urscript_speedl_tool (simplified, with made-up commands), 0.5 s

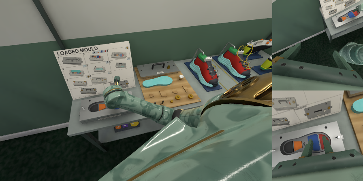R -104 514 344, -12 84 53, 97 -1 23, 32. L -449 192 -16, -15 83 54, 89 36 -30, 110. Base. Head -37 52. Camera 590, 0 79 62, 100 0 0

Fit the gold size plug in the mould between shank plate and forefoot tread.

right: speedl(in_tool([-0.031, 0.207, -0.033, 0.01, 0.28, 0.00]), a=5)
right: rq_move(180)
left: speedl(in_tool([0.000, 0.000, 0.000, 0.00, 0.00, 0.00]), a=5)
left: rq_move(0)
set_base([0.000, 0.000, 0.000])
set_head([0.00, 0.00])
